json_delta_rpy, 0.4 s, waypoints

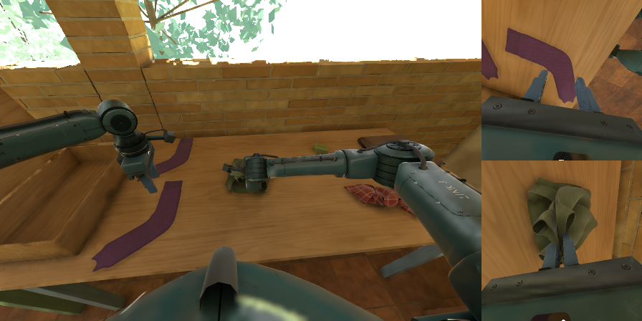R 543 -79 121, 62 0 -78, 78 2 62, 8. L 450 224 222, 0 0 -100, -98 -18 0, 49. Base. Head -5 42. Camera 113 -7 590, 74 -7 -67, -9 -100 0

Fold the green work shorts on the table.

{"right": {"position": {"x": -53.8, "y": -0.4, "z": -49.0}, "rotation": {"roll": 0.0, "pitch": 4.6, "yaw": 0.0}, "grip": 0.04}, "base": {"forward": 0.1, "left": 0.1, "turn_left": 0.0}}
